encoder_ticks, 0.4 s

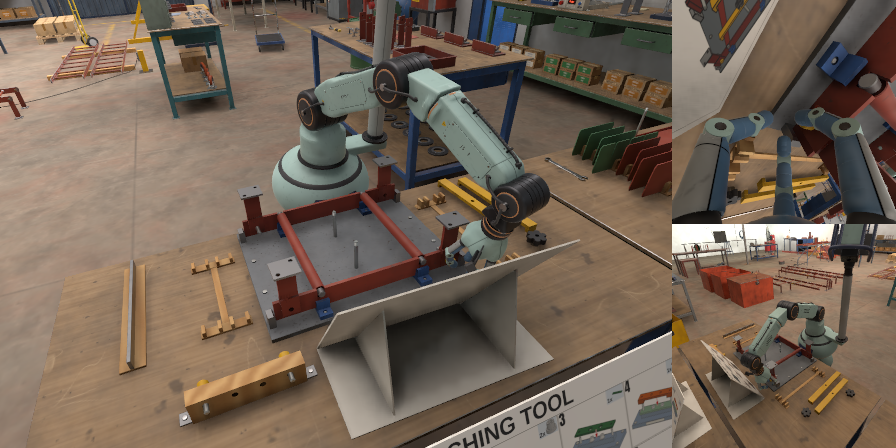R joints -13 53 59 1 82 -172, 528 139 52, -37 -3 -93, -92 -8 38, 30, tips 0 -23 146, 21 11 146, -20 12 147. Torso joints 279. Base. Camera 1073 -369 676, -76 27 -58, 36 93 -4
1900,2654,2721,2062,2981,88,30,0,-23,146,21,11,146,-20,12,147,279,0,0,2048

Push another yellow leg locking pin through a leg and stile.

1875,2658,2636,2068,3060,114,30,0,-23,146,21,12,146,-20,12,147,279,0,0,2048
